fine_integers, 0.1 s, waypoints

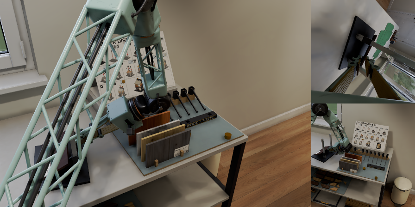R 578 -297 104, 36 78 -51, -14 59 80, 17. Base. Camera -311 -94 809, 73 -44 -53, -50 -86 2
57783,-29675,10423,605,24356,12752,1747,0,0,0

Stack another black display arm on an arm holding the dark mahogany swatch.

58526,-31856,10999,-2000,23965,10609,1747,6,-69,4
